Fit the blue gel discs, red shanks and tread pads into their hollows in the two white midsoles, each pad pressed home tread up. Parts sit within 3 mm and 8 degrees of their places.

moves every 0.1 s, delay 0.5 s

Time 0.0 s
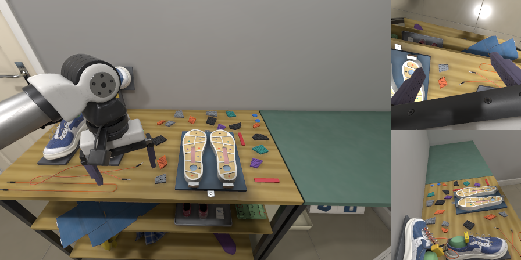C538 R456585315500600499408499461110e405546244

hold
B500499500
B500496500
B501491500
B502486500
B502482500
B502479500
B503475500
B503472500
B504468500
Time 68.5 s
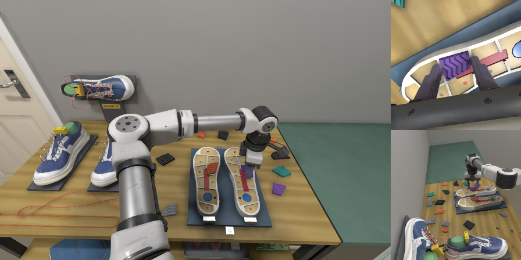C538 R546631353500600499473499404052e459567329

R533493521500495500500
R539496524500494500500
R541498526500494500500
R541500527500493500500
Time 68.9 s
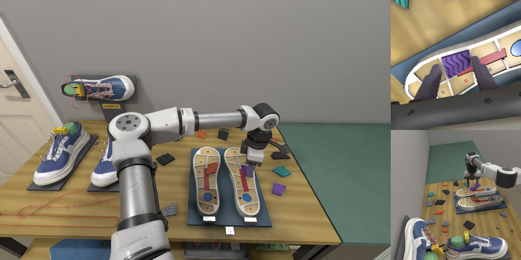C538 R547628353500600499473499404052e460566329

R541502527501493500500
R541504526501494499500
R540508525501494499500
R536513523501494500500
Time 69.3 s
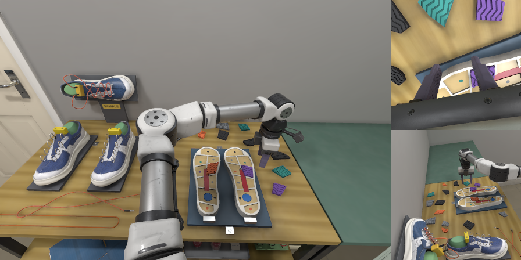C538 R562625363499600499481499402052e474565332

R527518517501496500500
R517520512501498500500
R508516507
R504511503
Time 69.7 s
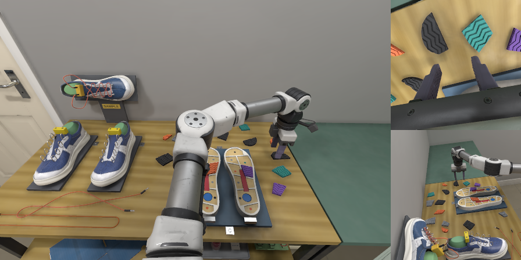C538 R579627374500600498491498400052e497567334

R501505501
R500502500500499500500
hold
hold
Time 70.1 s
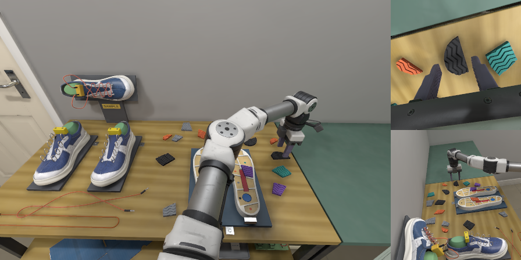C538 R590634380499600498496498400052e514573331

R500503500
R500507500
R500508500
R500508500
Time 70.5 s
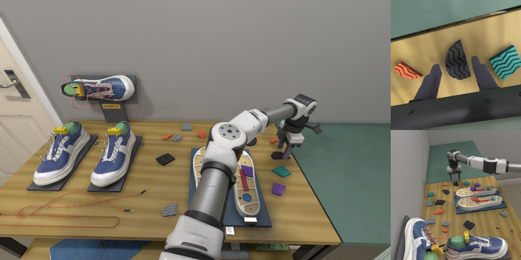C538 R590636381499600499497499400052e516574331

R500506500
hold
R500501501
R500500500500500500478
